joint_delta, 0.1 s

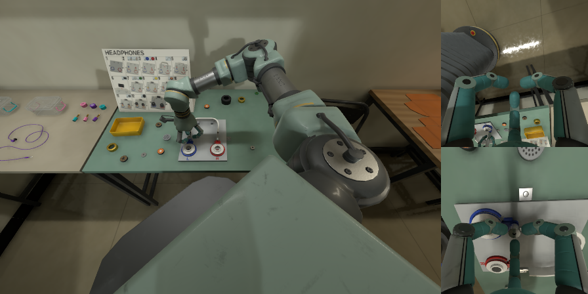R joints 89 40 -110 100 -118 83 -71, 496 -220 36, 0 0 -100, 29 -96 0, 26, tips 0 -21 132, 18 11 133, -18 11 133. L joints 74 80 -60 134 -127 128 74, 314 370 199, 0 0 -100, 42 91 0, 22, tips 0 19 133, 17 -10 132, -17 -9 133. Torso joints 360. Base. Head -41 55. Camera 79 -46 583, 42 -37 -82, -66 -75 0

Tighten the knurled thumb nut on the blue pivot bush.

R496503506501496503539489t500506500i496497500m504497500 L500500500500500500500501t500499500i500500500m500500500 B500500500 E501500
